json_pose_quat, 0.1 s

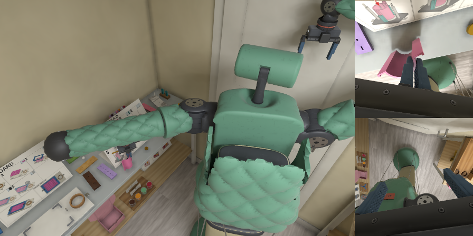R 348 -234 782, 0 0 -100, 0 -100 0, 110. L 161 684 100, 0 0 -100, 60 -80 0, 5. Base. Camera -651 135 1289, 70 18 -69, 21 -98 -4
{"right": {"position": [0.348, -0.234, 0.782], "rotation": [0.001, 1.000, 0.000, -0.001], "gripper": 0.110}, "left": {"position": [0.161, 0.684, 0.100], "rotation": [0.000, 0.949, 0.315, -0.001], "gripper": 0.005}, "base": [0.000, 0.000, 0.000]}

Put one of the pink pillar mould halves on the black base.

{"right": {"position": [0.347, -0.235, 0.782], "rotation": [0.000, 1.000, 0.000, -0.001]}, "left": {"position": [0.161, 0.683, 0.117], "gripper": 0.000}}
